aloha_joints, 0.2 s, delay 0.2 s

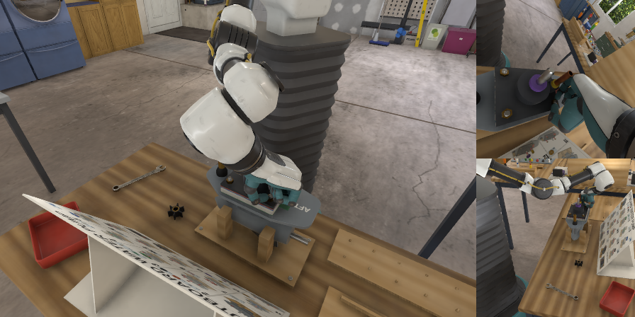R joints 45 30 52 59 -104 -93, 512 -397 192, 0 0 -100, 13 99 0, 2, tips 18 34 105, 19 60 107, 7 43 71, -10 40 63, -21 39 57. Torso joints 450. Base. Camera 797 -609 562, -71 35 -61, 44 90 1
[0.786, 0.522, 0.906, 1.025, -1.821, -1.615, 0.02, 0.018, 0.034, 0.105, 0.019, 0.060, 0.107, 0.007, 0.043, 0.071, -0.010, 0.040, 0.063, -0.021, 0.039, 0.057, 0.450, 0.000, 0.000, 0.000]

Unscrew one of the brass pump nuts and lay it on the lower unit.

[0.449, 0.630, 1.384, 1.087, -1.466, -0.889, 0.07, 0.018, 0.031, 0.106, 0.019, 0.063, 0.107, 0.007, 0.043, 0.073, -0.010, 0.040, 0.064, -0.021, 0.039, 0.058, 0.450, 0.000, 0.000, 0.000]
